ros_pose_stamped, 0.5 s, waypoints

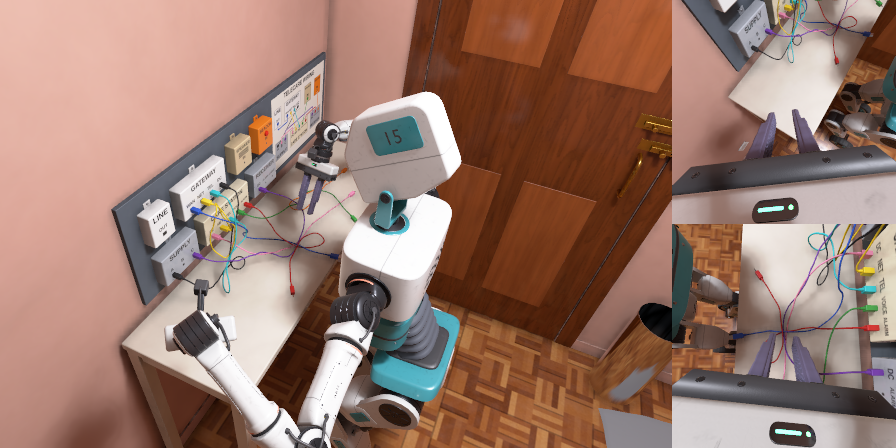R 397 -169 146, 5 43 -90, 99 -10 0, 31. L 330 419 234, 38 -45 -81, -77 -64 0, 31. Base. Camera -147 877 1117, 29 -70 -66, -90 -43 6
right_pose: {position: {x: 0.3967, y: -0.1691, z: 0.1461}, orientation: {x: -0.724, y: -0.653, z: -0.167, w: 0.149}}
right_gripper: {position: 0.0308}
left_pose: {position: {x: 0.3299, y: 0.4191, z: 0.2335}, orientation: {x: 0.862, y: -0.403, z: 0.280, w: 0.131}}
left_gripper: {position: 0.0308}
base: {forward: 0.0000, left: 0.0000, turn_left: 0.000}

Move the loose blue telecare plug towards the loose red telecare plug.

right_pose: {position: {x: 0.3691, y: -0.1561, z: 0.1298}, orientation: {x: -0.499, y: -0.833, z: -0.118, w: 0.206}}
